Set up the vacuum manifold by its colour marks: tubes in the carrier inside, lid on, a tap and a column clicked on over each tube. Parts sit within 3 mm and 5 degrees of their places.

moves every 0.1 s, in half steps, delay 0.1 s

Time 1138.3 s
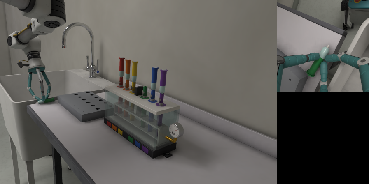C518 R392604511531585457457552573010t500486699i507507698m492507698e419504475

hold
Rt500507498i497494498m504495498
hold
hold
hold
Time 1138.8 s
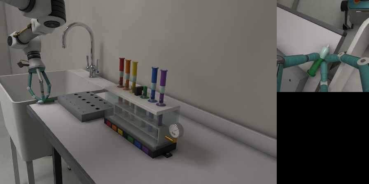C518 R392604511530585457457552573010t500486699i507507698m492507698e419504475

R497500500
hold
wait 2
R502498496504510502500
R506496492505518503500
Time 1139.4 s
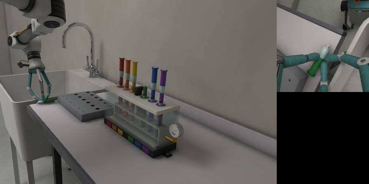C518 R392604511530585457457552574010t500486699i507507698m493507698e419504475

R512496489510530505500
R515494487512536505500
R515494487512540505500
R515494487512540505500
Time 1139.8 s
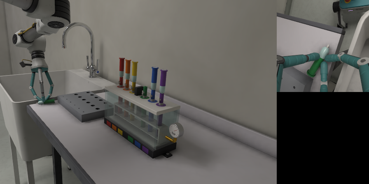C518 R393604510523588457467548581010t500486699i507507698m493507698e425504471

R513494488514542504500
R515496489513542502500
R515496489513542502500e543494458
R513496488513542502500
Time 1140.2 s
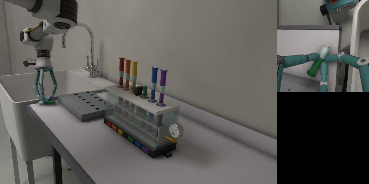C518 R395604508509592461489540591010t500486699i507507698m493507698e433504464

R513496488513542499500
R511496488513544499500
R511496488514544498500
R512496489513544496500
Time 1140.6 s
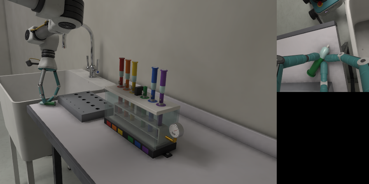C518 R397604506500594467512533594010t500486699i507507698m493507698e440503457

R512496487513544496500
R511496488513544496500
R511496488512544495500
R512498487512544495500t500505498i500497499m500497499e528498456
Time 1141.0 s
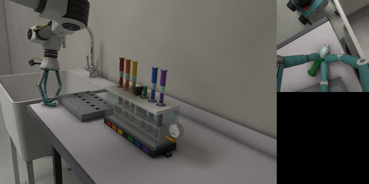C518 R399604505494597475536525590007t500487698i506506697m494506697e446504448

R512498487510544493500
R512498487510544493500t500506499i498498500m501496500
R512498487509544492500
R511500488509546492500
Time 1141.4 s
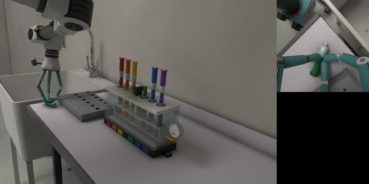C518 R401603503492598483559518579005t500488698i507504697m496507697e451503441

R512500487507546493500
R512502487506546492500t500506499i497498499m501495500
R512502487508546491500t500505499i498499499m499496500
R511502488506546489500t500504499i499500500m497497501
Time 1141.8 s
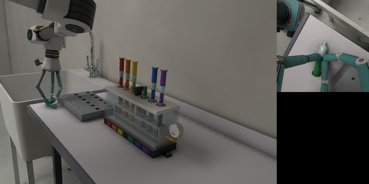C518 R403603502493599489576513564005t500488699i507504698m497506697e453504435

R511502488506546489500t500503499i501501500m496498501e508504476
R509504489503544489500i502502501m495498502
R509504489503540489500t500502500m494499502
R505506490502532490500i502502501
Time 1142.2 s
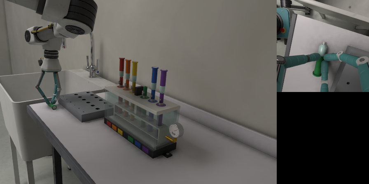C518 R406603501497600494592505539007t500487699i508505698m496507697e455505431

R503506492502522493500t500502500
Rm494499501
Rt500500499i503501500m492500501
R503506497499500499500t500497500i506503501m489501502
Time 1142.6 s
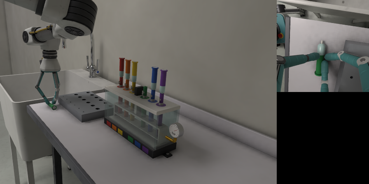C518 R406603500499600496596502528010t500486700i510506699m495508698e455506429

R500506497t500494500i507504501m488502502
Rm489502502
Rt500497500i503502500m491502501
Rm494501501
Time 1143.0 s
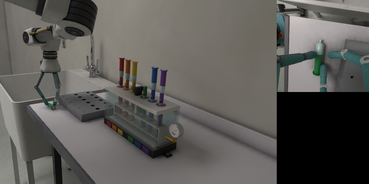C518 R406603500499600496596502527027t500479700i517510700m484510699e455506429

Rm496500501
hold
Rt500504499i496497499m503498499
Rt500508498i490495497m509495497
Ri491495497m509495497
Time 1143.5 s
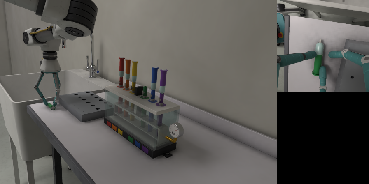C518 R406604500499600495596502528029t500478699i517510699m481511700e455506429

Rt500506498i494497498m508495497
Rt500501500i500500501m501498500
R497496500i501500501m499499501
R497494500t500500501i502500501m497500502
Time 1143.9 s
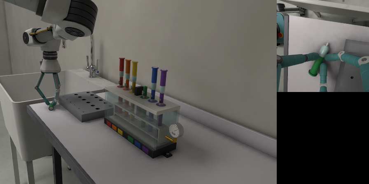C518 R407604500499600495596502528014t500484698i509506697m489508697e455506429

R497492500m498500501
R497488500
R497486500t500498500i505503501m498501500
R499482499t500496501i506504502m496502501
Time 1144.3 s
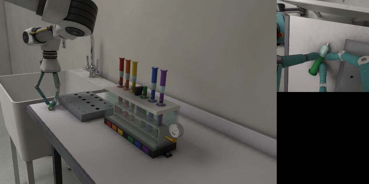C518 R407603500499600495596502528016t500484699i511506698m487508699e455506429

R499478499503498500500t500496501i506504501m496502501
R500478497508492503500
R500480494514486506500
R501486489522480510500
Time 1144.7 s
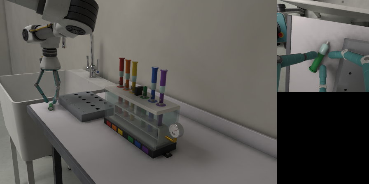C518 R407600500499600497596502529027t500480700i517510699m483510700e456505428

R501490486528476513500
R502492485532472512500
R502492485533472510500
R502496485535472509500
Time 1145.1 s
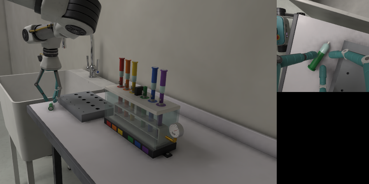C518 R407598499492599510591503541027t500480700i518510699m483510700e460504416

R501496486535472509500
R501498486536472508500
R502498487538472506500
R502502485538472506500
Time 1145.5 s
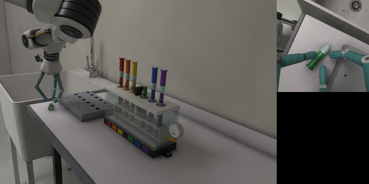C518 R407597498484595528583497556027t500480700i518511699m483510700e461505400

R502502485539472505500
R502504485540474502500
R501504486540474502500
R501504486540476499500
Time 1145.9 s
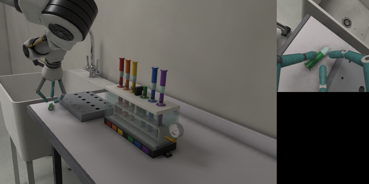C518 R407597497475586545573486567027t500480700i518511699m483510700e461505386

R502504487540478499500
R501504489537480499500
R501504489531484499500
R499502493523490498500
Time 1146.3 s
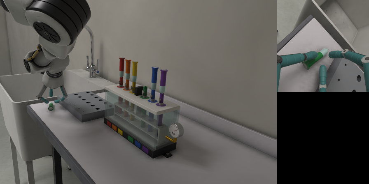C518 R408598495469574559564471571027t500480700i518511699m483510700e459506375

hold
hold
hold
hold
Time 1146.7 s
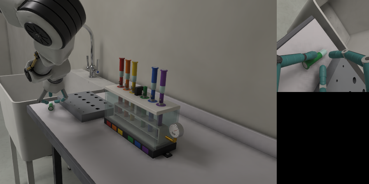C518 R408598495466568565561463570027t500480700i518511699m483510700e457507371

R493500495500508500500
R491500492499516499500
R489502491500520500500
R492502491500520500500
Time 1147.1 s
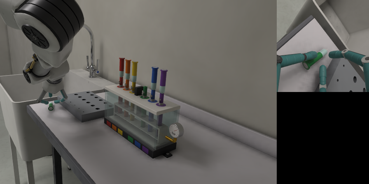C518 R408598495468568566563463568027t500480700i518511699m483510700e456509369

R495506494500516500500
R496510496500512500500
R496516498
R497524500
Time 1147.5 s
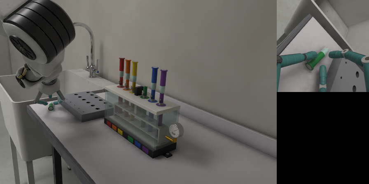C518 R407599494475569568570464562027t500480700i518511699m483510700e453514366

R497528500e496512501
R497526500e496510501
R497518500e497506500
Re497502497
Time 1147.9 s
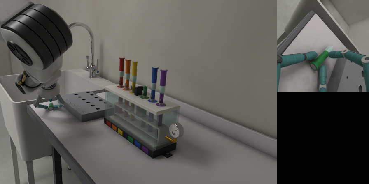C518 R407604494476568569570464561027t500480700i518511699m483510700e452517366

hold
Rt500502500i498499500m503498500
Rt500504500i496498500m504497500
hold
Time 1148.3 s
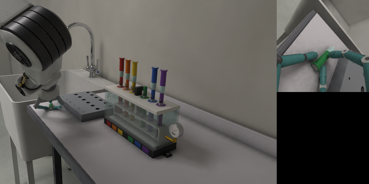C518 R407604493476568569570464561026t500481699i517510699m483510700e451517366

Rt500501500i499499500
Rt500504498i495497498m507496497
Rt500508497i490494496m512493495
R497494500t500505499i494496498m508495497
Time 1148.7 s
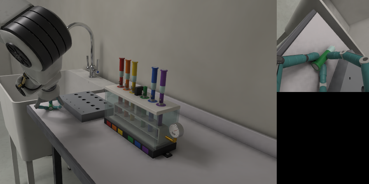C518 R407605493476568569570464561018t500485699i514508699m487508699e451518366

R496472501t500503499i497498499m504495498
R496448504t500505499i497498499m505494498
R494428511
R491418516m505494498
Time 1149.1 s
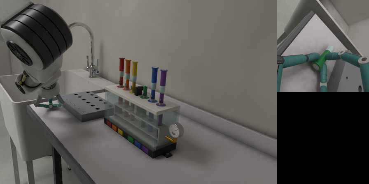C518 R407602494476568569570464561014t500485699i511506698m488508699e452516366

R489418523i498499499e519464510
R489426526e518470514
R489448523e512482513
R489474518m505493498e507492510
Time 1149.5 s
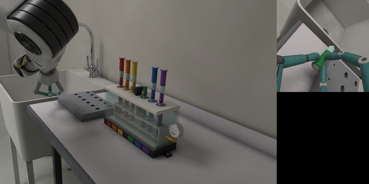C518 R406589497476568569570463561014t500486699i511506698m488508699e455511367

Re503496506
hold
hold
Rt500505498i498500500m505492497
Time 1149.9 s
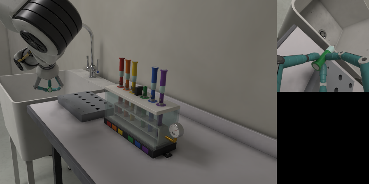C518 R405586499476569569570464561014t500486699i511506697m488508699e456510369

hold
hold
R508490500492500494500
R520484498484498488500
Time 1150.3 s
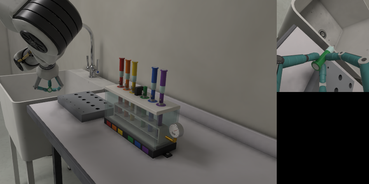C518 R405586499476569569570464561014t500485699i510507698m487507699e456510370

R531476499474496480500
R537474499469496477500i500499500
R540472499465494475500t500506498
R540474497463494474500
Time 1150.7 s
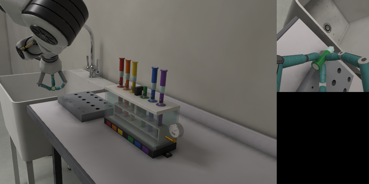C518 R411583499482578560566465566014t500485699i510506698m487507699e459506375

R543474497462494475500m506492497
R543476497462494475500m506493498
R544478498462494475500e517462573
R544482498462492475500
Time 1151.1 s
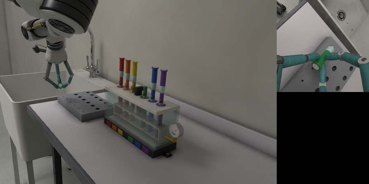C518 R419581497492590542559471575014t500485698i511506698m487507699e462500386

R544484498462492475500t500506498m507492496
R545488497462492478500i500499500m506492497
R545488497462492478500
R545490497462492478500
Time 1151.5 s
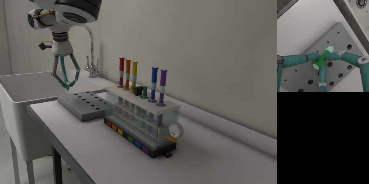C518 R426579496502597524553479582014t500485698i511506698m488507699e464495399

R544492498462492478500
R544494498460494479500
R545496500460494479500
R545496500460494479500
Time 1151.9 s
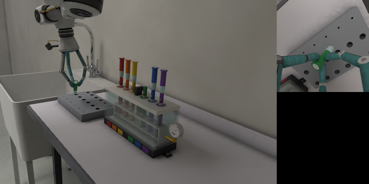C518 R435578494513599502547492588014t500485698i511506698m487507699e463492412

R545496500460492479500
R545498497461492481500e480486574
R545502497460492482500t500507498i498498499m508492496e476488578
R543502497460494482500i499499500m507492497e473484578
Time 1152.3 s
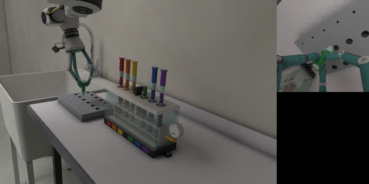C518 R445578492526594478543509590014t500485698i511506698m487507699e460490425

R536506498464494484500t500506498i501500500m506493497e472476576
R527510500468496486500i500499500m507492497e471472572
R517516501475496487500i500500499m506493497e471480564
R507520502482498492500e475494550
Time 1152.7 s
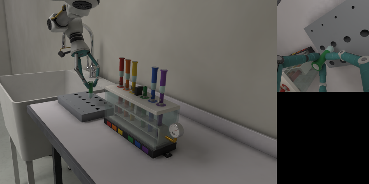C518 R453578491535585460541525588014t500485698i511506698m488507699e456486438

R501516501490498495500e484496530
Re492500515
hold
hold
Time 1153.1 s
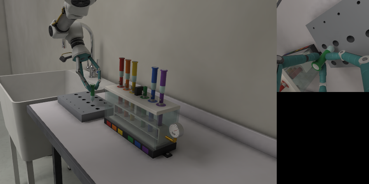C518 R454581490538580453542530586015t500486698i511506697m488507699e452485445

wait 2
R497502497501502499500
R497508497501504499500
R497516497
R497522500
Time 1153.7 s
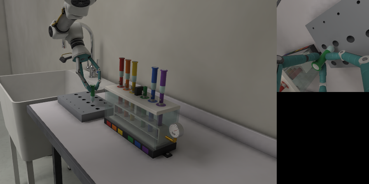C518 R454582490538580453542530586015t500486698i511506697m488507699e452485445

R497528500
R497530500
R497530500
R497530500
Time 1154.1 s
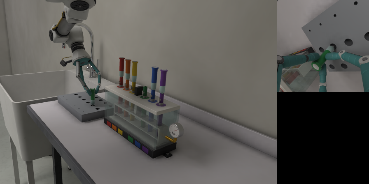C518 R454586490538580453543530585015t500486698i511506697m488507699e452488445

R497528500
R496526498
hold
R497506500
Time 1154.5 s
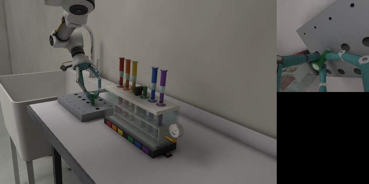C518 R454591490538580453543530585015t500486698i511506697m488507699e451491446

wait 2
Rt500504499i500500501m505494498
Rt500501499i500500501m502498499
Rt500499500i501500500m499500500
Rt500499500i501501499m499501500
